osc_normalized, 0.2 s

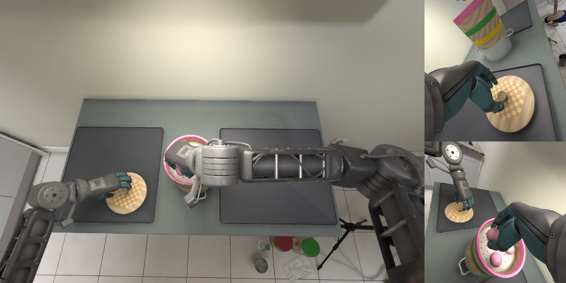R 352 88 255, -8 6 -99, 64 77 0, 29, tips 15 23 124, 24 67 125, 6 68 125, -10 42 56. L 315 335 75, 0 0 -100, -49 87 0, 47, tips 15 -15 124, 21 -78 125, 3 -77 125, -12 -78 122. Base. Head 0 69. Camera 216 0 817, 36 0 -93, 0 -100 0

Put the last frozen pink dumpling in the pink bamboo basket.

[0.011, 0.024, -0.189, 0.002, 0.004, -0.001, 0.70, 0.000, 0.000, 0.000, 0.000, 0.000, 0.000, 0.000, 0.000, 0.000, 0.000, 0.000, 0.000, 0.000, 0.000, 0.000, 0.000, 0.000, 0.000, 0.02, 0.000, 0.000, 0.000, 0.000, 0.000, 0.000, 0.000, 0.000, 0.000, 0.000, 0.000, 0.000, 0.000, 0.000, 0.000, 0.000, 0.000]
